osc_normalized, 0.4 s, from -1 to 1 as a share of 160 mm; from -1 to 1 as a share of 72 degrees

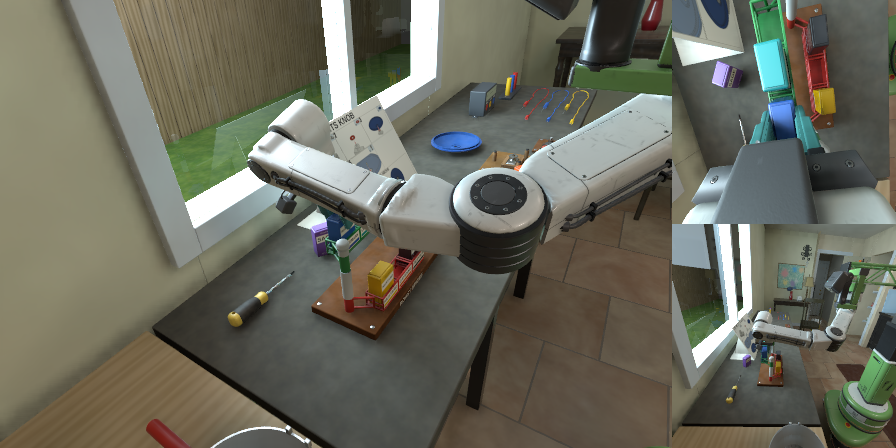R 819 238 201, 4 -34 -94, -99 -14 1, 31. Base. Camera 342 707 622, 61 -58 -54, -73 -67 -10

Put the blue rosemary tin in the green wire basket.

[0.000, 0.000, 0.000, 0.000, 0.000, 0.000, 0.03, 0.000, 0.000, 0.000]
